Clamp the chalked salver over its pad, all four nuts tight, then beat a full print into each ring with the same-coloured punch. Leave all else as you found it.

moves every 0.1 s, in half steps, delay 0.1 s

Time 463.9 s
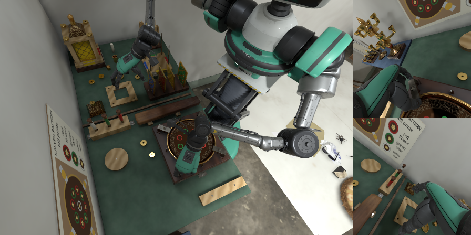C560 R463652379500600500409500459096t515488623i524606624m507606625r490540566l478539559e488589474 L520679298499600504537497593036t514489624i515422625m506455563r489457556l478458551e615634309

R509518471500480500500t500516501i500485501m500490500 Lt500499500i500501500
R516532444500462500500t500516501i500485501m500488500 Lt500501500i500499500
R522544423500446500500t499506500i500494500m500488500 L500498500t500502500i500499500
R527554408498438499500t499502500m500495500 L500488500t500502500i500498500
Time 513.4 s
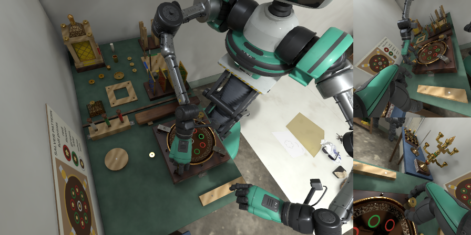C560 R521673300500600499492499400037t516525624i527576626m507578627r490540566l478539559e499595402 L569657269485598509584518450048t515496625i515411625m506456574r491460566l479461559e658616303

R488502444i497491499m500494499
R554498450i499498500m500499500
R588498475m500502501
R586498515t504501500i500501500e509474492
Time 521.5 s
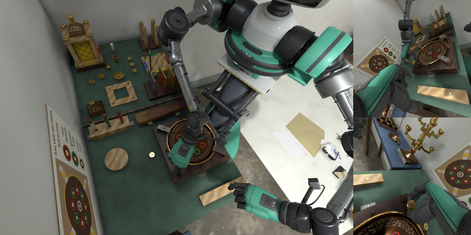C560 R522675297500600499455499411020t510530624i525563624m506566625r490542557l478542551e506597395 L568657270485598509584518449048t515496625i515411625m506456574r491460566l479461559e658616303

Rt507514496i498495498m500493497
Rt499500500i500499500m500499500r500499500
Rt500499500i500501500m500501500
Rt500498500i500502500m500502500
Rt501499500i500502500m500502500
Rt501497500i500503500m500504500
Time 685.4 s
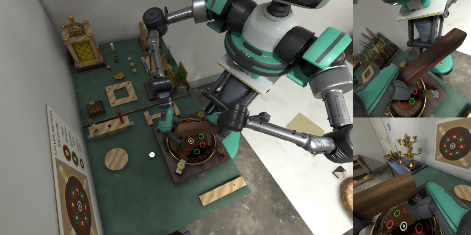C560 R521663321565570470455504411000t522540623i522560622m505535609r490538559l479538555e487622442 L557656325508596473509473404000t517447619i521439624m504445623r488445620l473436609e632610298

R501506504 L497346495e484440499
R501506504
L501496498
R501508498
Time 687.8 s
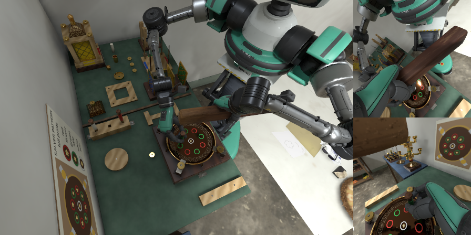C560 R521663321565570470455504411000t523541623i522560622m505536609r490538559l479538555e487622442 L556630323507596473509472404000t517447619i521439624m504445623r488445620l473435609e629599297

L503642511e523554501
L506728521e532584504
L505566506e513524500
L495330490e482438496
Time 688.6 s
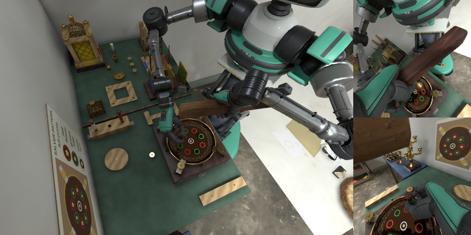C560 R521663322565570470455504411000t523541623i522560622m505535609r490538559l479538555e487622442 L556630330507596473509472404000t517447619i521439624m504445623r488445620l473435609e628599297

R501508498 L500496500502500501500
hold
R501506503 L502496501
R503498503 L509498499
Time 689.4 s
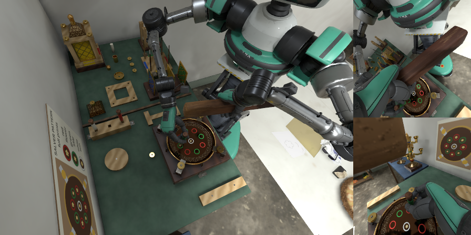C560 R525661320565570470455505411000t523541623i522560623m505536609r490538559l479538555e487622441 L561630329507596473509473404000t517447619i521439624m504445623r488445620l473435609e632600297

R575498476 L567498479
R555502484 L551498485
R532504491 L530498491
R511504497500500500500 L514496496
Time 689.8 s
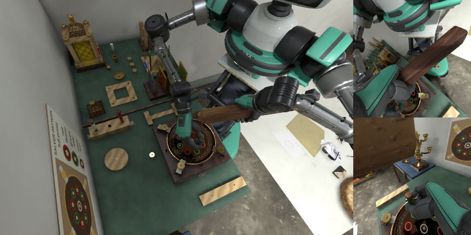C560 R538661316565571472456505410000t523541623i522560623m505536609r490538559l479538555e489625433 L573630325507596473510473404000t517447619i521439624m504445623r488445620l473435609e645601298

hold
hold
L499498502
hold
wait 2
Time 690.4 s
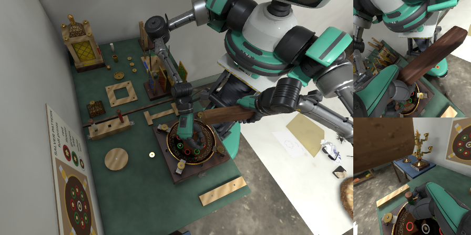C560 R540662316565571472456505410000t523541623i522560623m505536609r490538559l479538555e489625432 L574630325508596473510473404000t517447619i521439624m504445623r488445620l473435609e647601298

hold
L501496503
Le502490501
hold
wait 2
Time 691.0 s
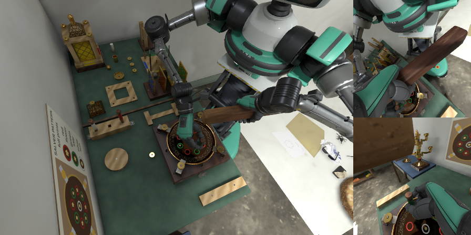C560 R540662316565571472456505410000t523541623i522560623m505536609r490538559l479538555e489625432 L574630325508596473510473404000t517447619i521439624m504445623r488445620l473435609e647600298

R499500504
R498502506
R500504506
R501504503
R502506501
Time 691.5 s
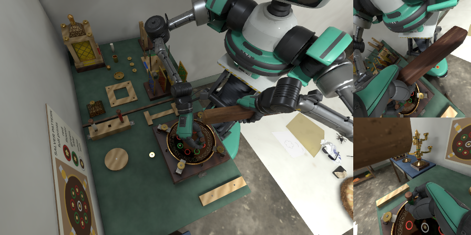C560 R540663317565571472456505410000t523541623i522560623m505536609r490538559l479538555e489626433 L574630325508596473510473404000t517447619i521439624m504445623r488445620l473435609e647600298

R500508500
hold
hold
hold
L500498500
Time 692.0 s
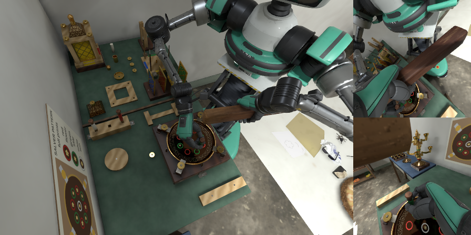C560 R539663316565571472456504410000t523541623i522560623m505536609r490538559l479538555e490626433 L575630325508596473510473404000t517447619i521439624m504445623r488445620l473435609e647600298

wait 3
R501504503
R501500503
R500498500498500506500
R499496496493500508500
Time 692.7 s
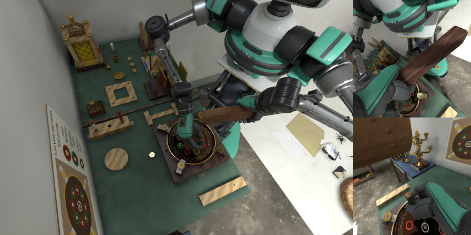C560 R540663317565571472456504410000t523541623i522560623m505536609r490538559l479538555e489626433 L575631325508596473510473404000t517447619i521439624m504445623r488445620l473435609e647600298

R501496496493500508500
R501498498494500505500
R500498500497500503500
hold
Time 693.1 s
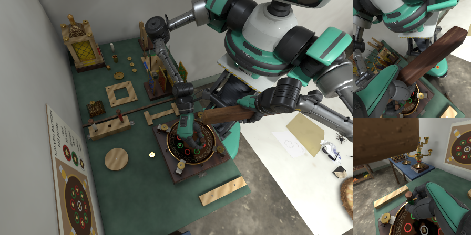C560 R539663316561573469456499410000t523541623i522560623m505536609r490538559l479538555e490627433 L575631325508596473510473404000t517447619i521439624m504445623r488445620l473435609e647600298

hold
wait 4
R502500501
R502504501
R501506503
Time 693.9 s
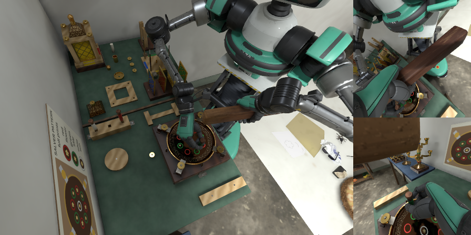C560 R539663316561573469456498410000t523541623i522560623m505536609r490538559l479538555e490627433 L574631325508596473510473404000t517447619i521439624m504445623r488445620l473435609e647600298

R499508502
R499510502
hold
R499508502
hold
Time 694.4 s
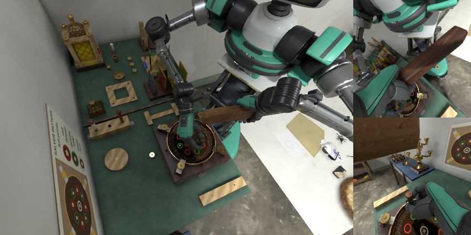C560 R539663316561573468456497410000t523541623i522560623m505536609r490538559l479538555e490627433 L575630325508596473510473404000t517447619i521439624m504445623r488445620l473435609e647600298

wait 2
R502502501
R502498501
R504498501501500496500
R506498500500500494500
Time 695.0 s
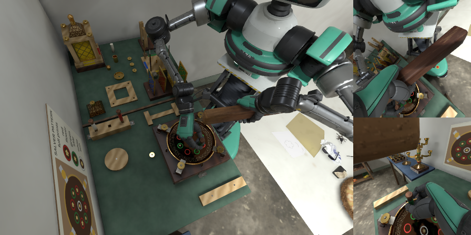C560 R539663316561573468456498410000t523541623i522560623m505536609r490538559l479538555e490627433 L575631325508596473510473404000t517447619i521439624m504445623r488445620l473435609e647600298

hold
R502498501501500498500 Lt503484492
hold
hold
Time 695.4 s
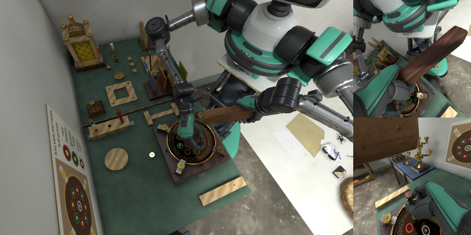C560 R540663316563571469456499410000t523541623i522560623m505536609r490538559l479538555e490627433 L575631325508596473510473404000t517447619i521439624m504445623r488445620l473435609e647600298

hold
R499496502
hold
R499498502
R502504501
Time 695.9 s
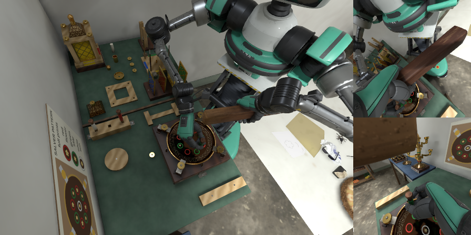C560 R540662316563571469456500410000t523541623i522560623m505536609r490538559l479538555e490627433 L574631325508596473510473404000t517447619i521439624m504445623r488445620l473435609e647600298

R502506501
R500506500
R499508502
hold
hold
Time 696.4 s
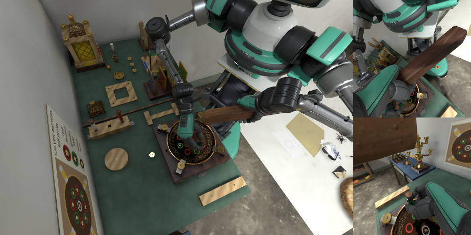C560 R540663315563571469456499410000t523541623i522560623m505536609r490538559l479538555e490627433 L575630325508596473510473404000t517447619i521439624m504445623r488445620l473435609e647600298

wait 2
R500504500
R499502502
R499498502504500501500
R499496502508500502500
R499496502508500501500
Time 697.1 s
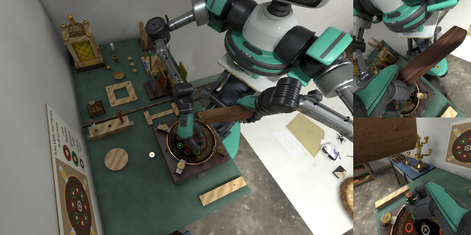C560 R540663316563571469456500410000t523541623i522560623m505536609r490538559l479538555e490627433 L575631325508596473510473404000t517447619i521439624m504445623r488445620l473435609e647600298

R499496502506500502500
R499498502504500501500
hold
hold
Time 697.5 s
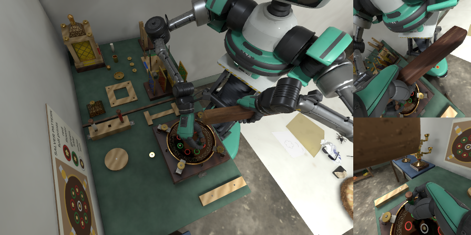C560 R540663316562573472456503410000t523541623i522560623m505536609r490538559l479538555e490626432 L574631325508596473510473404000t517447619i521439624m504445623r488445620l473435609e647600298

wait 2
R499496502
hold
R500500500
R500504500
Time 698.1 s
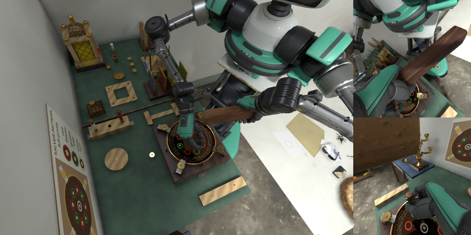C560 R540662316562573473456504410000t523541623i522560623m505536609r490538559l479538555e490626432 L574631325508596473510473404000t517447619i521439624m504445623r488445620l473435609e647600298

R500506500
R499508502
R501508503
hold
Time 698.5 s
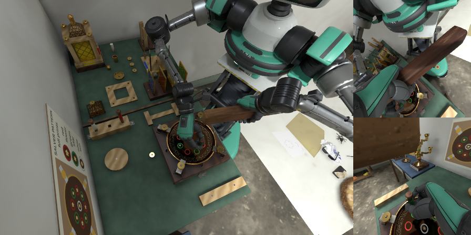C560 R540663316562573472456503410000t523541623i522560623m505536609r490538559l479538555e490626432 L575630325508596473510473404000t517447619i521439624m504445623r488445620l473435609e647600298

hold
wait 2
R499502502
R499496502
hold
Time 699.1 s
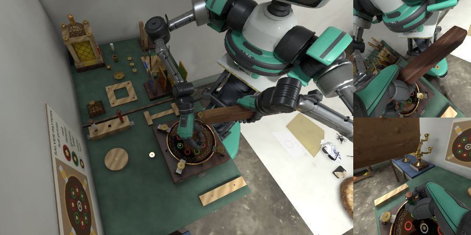C560 R539663316562573472456503410000t523541623i522560623m505536609r490538559l479538555e490626432 L575631325508596473510473404000t517447619i521439624m504445623r488445620l473435609e647600298

R502496501 Lt503483491l501501500
R502496501
hold
hold
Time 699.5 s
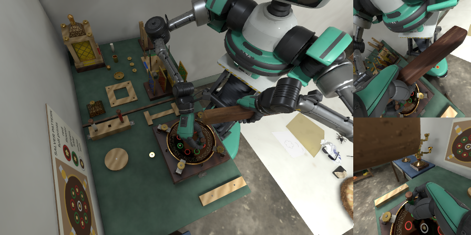C560 R540662316562573473456504410000t523541623i522560623m505536609r490538559l479538555e490626432 L574631325508596473510473404000t517447619i521438624m504445623r488445620l473435609e647600298

hold
R500496500
R500492500
R500492500496500499500
R500496500492500498500
R500498500490500497500
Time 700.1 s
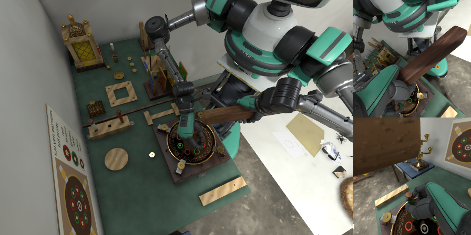C560 R540661316562573472456503410000t523541623i522560623m505536609r490538559l479538555e490626432 L574631325508596473510473404000t517447619i521438624m504445623r488445620l473435609e647600298

hold
R502498501496500499500
hold
hold
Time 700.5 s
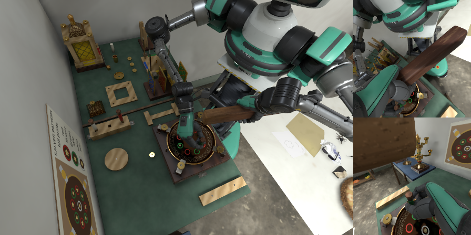C560 R540661316563571469456500410000t523541623i522560623m505536609r490538559l479538555e490627433 L574631325508596473510473404000t517447619i521438624m504445623r488445620l473435609e647600298

hold
R499500502
R499504502
R500506500
R500506500
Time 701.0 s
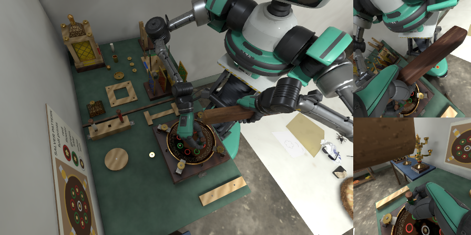C560 R540662316563571469456500410000t523541623i522560623m505536609r490538559l479538555e490627433 L574631325508596473510473404000t517447619i521438624m504445623r488445620l473435609e647600298

R502506501
R501506503
R499508502
hold
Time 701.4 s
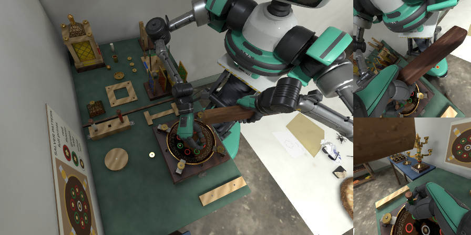C560 R540663316563571468456499410000t523541623i522560623m505536609r490538559l479538555e490628433 L575630325508596473510473404000t517447619i521438624m504445623r488445620l473435609e647600298

R500508500
hold
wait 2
L497500484
R499506502 L495504469500498500500
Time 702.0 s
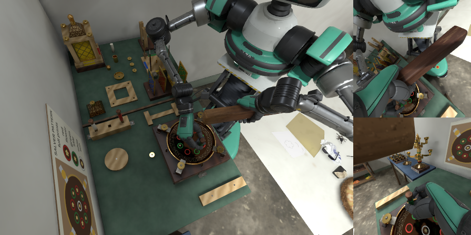C560 R540663316563570468456499410000t523541623i522560623m505536609r490538559l479538555e490628433 L575631325508596473510473404000t517447619i521438624m504445623r488445620l473435609e647600298

L494506458
L496506461
L497502476498500499500
L500522494
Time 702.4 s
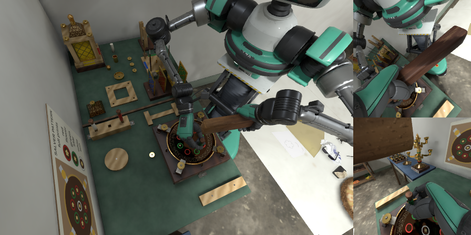C560 R540663316563570468456499410000t523541623i522560623m505536609r490538559l479538555e490628433 L574632317508596473511473404000t517447619i521438624m504445623r488445620l473435609e648600298

L502640513
L505728523e532566510
L506566508e511516504
L497330484t504483490i499513496l500501500e482448492
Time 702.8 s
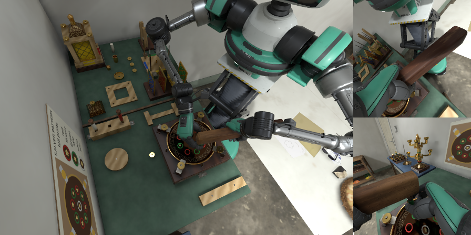C560 R540663316563570468456499410000t523541623i522560623m505536609r490538559l479538555e490628434 L574661320509596473510472405000t517448620i521437625m504445623r488445620l473435609e651608299

L493296483e471440491
L499406497
L500484500
hold
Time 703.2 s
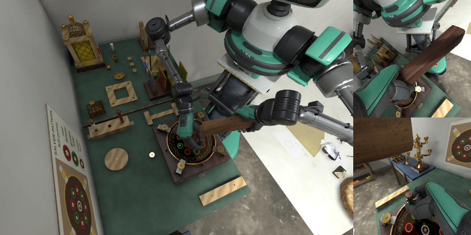C560 R540663316563570468456499410000t523541623i522560623m505536609r490538559l479538555e490628433 L573633317508596472510472405000t518447619i520438625m504445623r488445620l473435609e648601298

L500520500
L502640513
L507728525e530566512
L506566508e511516504
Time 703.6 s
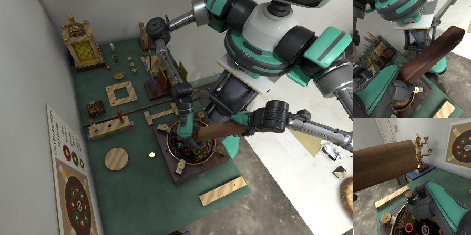C560 R540663316563571468456499410000t523541623i522560623m505536609r490538559l479538555e490628433 L573642317508596472511472405000t518447619i520438625m504445623r488445620l473435609e649604299

L497330484t502484491e482448492
L493296483e471440491
L499404497
hold
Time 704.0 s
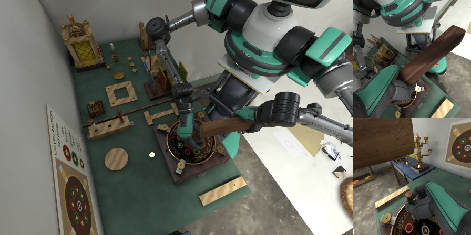C560 R540663316563571468456499410000t523541623i522560623m505536609r490538559l479538555e490628433 L573634317508596472511472405000t518447619i520438625m504445623r488445620l473434609e648601298

R503508499
hold
hold
R499506502
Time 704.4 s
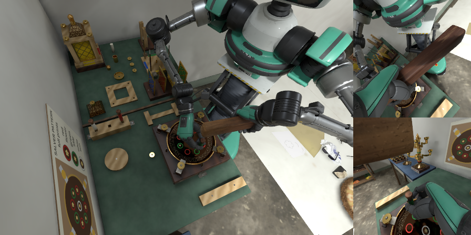C560 R540663316563570468456499410000t523541623i522560623m505535609r490538559l479538555e490628433 L574633317509596472511472405000t518447619i520438625m504445623r488445620l473434609e648601298

L497496501
hold
L498496499
hold
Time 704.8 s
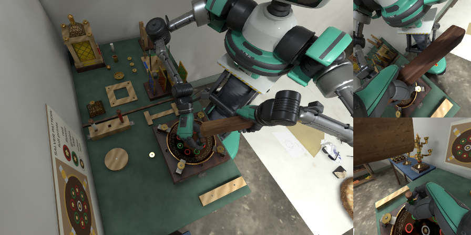C560 R540663316563570468456499410000t523541623i522560623m505536609r490538559l479538555e490628433 L573632317509596472511472405000t518447619i520438625m504445623r488445620l473434609e647601298

hold
Lt501484491
L502574507
L504714520e531562510
L507670517
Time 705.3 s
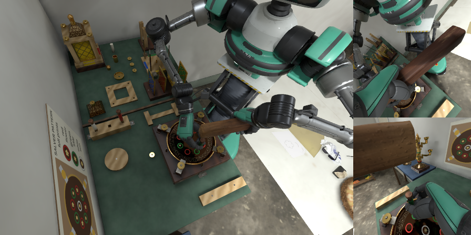C560 R540663316563570468456499410000t523541623i522560623m505536609r490538559l479538555e490628433 L573642318509596472511472405000t517447619i520438625m504445623r488445620l473434609e648602298

L502432494
L493288481t501485492i500515495
L496348492
L500456500
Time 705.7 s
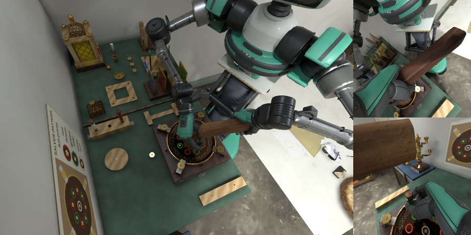C560 R540663315563571468456499410000t523541623i522560623m505535609r490538559l479538555e490628433 L573634317508596472511472405000t517447619i520438624m504445623r488445620l473435609e648603298

Le500492500
hold
hold
hold
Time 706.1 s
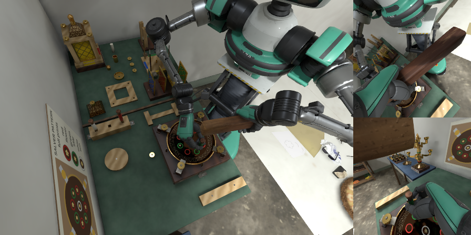C560 R540663315563571468456499410000t523541623i522560623m505535609r490538559l479538555e490628433 L573632317509596472511472405000t517447619i520438624m504445623r488445620l473435609e647600298

L502642513
L505738523e528572511
L508580509e513522504
R500508500 L495330484e482448492
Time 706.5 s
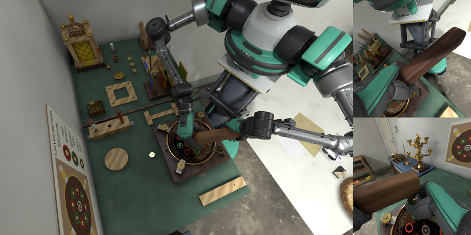C560 R540663316563570468456499410000t523541623i522560623m505536609r490538559l479538555e490628433 L574661320509596473510472405000t517448619i520437624m504445623r488445620l473435609e650608299

L493296483e471440491
R500506506 L499406497e487474496
R499506502
hold
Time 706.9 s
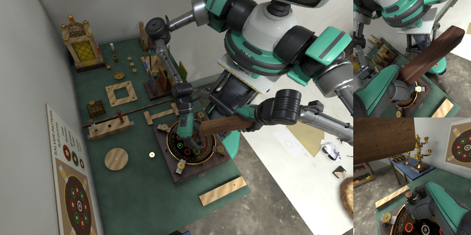C560 R540663316563570468456499410000t523541623i522560623m505536609r490538559l479538555e490628433 L573632317508596472511472405000t517447619i520438624m504445623r488445620l473434609e648601298

hold
hold
L501640515
R499508502 L505738525e530572512
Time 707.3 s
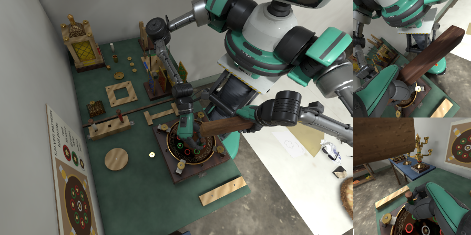C560 R540663316563570468456499410000t523541623i522560623m505536609r490538559l479538555e490628433 L573633317508596472511471405000t517447619i520438624m504445623r488445620l473434609e647601298

L508582509e515522505
L497332484e483446493
R499506504 L493296483
L499406497
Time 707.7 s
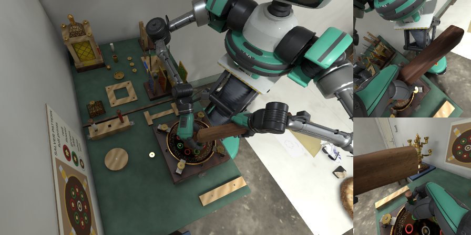C560 R540663315563571468456499410000t523541623i522560623m505535609r490538559l479538555e490628433 L574644317508596472511472405000t517447619i520438624m504445623r488445620l473434609e649604299

L500486500
hold
L500522500
L502642513
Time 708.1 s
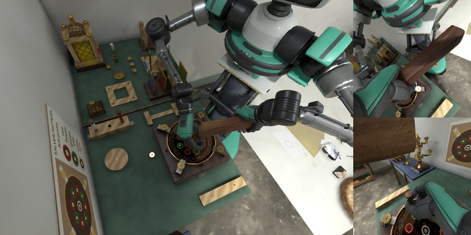C560 R540663315563570468456499410000t523541623i522560623m505535609r490538559l479538555e490628434 L573632317508596472511472405000t517447619i520438624m504445623r488445620l473434609e647601298

L507728523e530566512
L506564508e511518504
L495330484e482448492
L493296483e471436491
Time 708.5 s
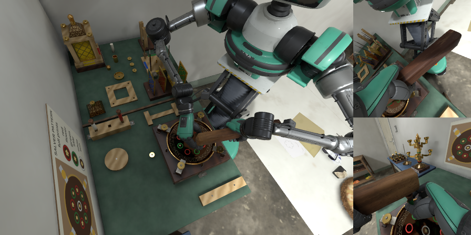C560 R540663315563571468456499410000t523541623i522560623m505535609r490538559l479538555e490628434 L574651318508596472511472405000t517447619i520438624m504445623r488445620l473434609e651608299

L499406497e482468496
L502486501i500513496e496498499
hold
hold
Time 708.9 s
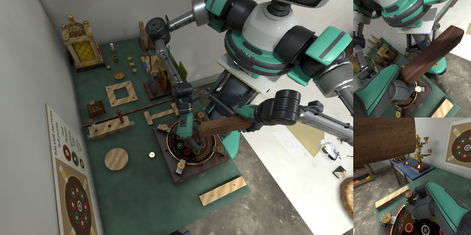C560 R540663316564570468456499410000t523541623i522560623m505535609r490538559l479538555e490628434 L573632317509596472511472405000t517447619i520438624m504445623r488445620l473434609e647600298

hold
hold
L500640513
L505738523e532570512
